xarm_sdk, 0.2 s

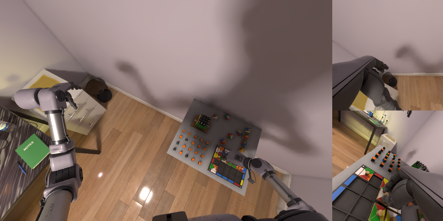R 158 -402 42, -1 3 -100, 65 76 2, 4, tips 15 37 124, 21 56 125, 5 56 125, -12 42 56, -28 40 51. L 592 424 338, 0 0 -100, -100 0 0, 96, tips 15 12 123, 26 -105 124, 5 -106 125, -16 -106 122, -40 -102 103. Base. Camera 215 -8 946, 36 -5 -93, -14 -99 0
right.set_servo_cartesian([158.3, -402.0, 41.5, 179.1, -1.6, 139.5])
right.set_gripper_position(38)
right.move_thumb(14.9, 36.9, 123.9)
right.move_index(21.3, 56.4, 125.2)
right.move_middle(5.0, 56.1, 125.0)
right.move_ring(-11.7, 42.1, 56.2)
right.move_little(-27.7, 40.1, 50.8)
left.set_servo_cartesian([592.4, 424.4, 337.7, -180.0, 0.0, -90.0])
left.set_gripper_position(850)
left.move_thumb(15.0, 12.0, 123.1)
left.move_index(25.9, -105.4, 124.4)
left.move_middle(5.0, -106.2, 125.3)
left.move_ring(-16.1, -106.4, 121.7)
left.move_little(-39.7, -102.0, 103.2)
base.move(0.0, 0.0, 0.0)

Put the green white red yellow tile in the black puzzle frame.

right.set_servo_cartesian([158.4, -402.4, 40.5, 179.1, -1.6, 140.2])
right.set_gripper_position(0)
right.move_thumb(15.5, 45.8, 121.2)
right.move_index(21.2, 52.5, 124.0)
right.move_middle(5.0, 52.2, 123.1)
right.move_ring(-11.6, 42.2, 56.1)
right.move_little(-27.3, 39.3, 51.3)
left.set_servo_cartesian([592.6, 424.5, 337.5, -180.0, 0.0, -90.0])
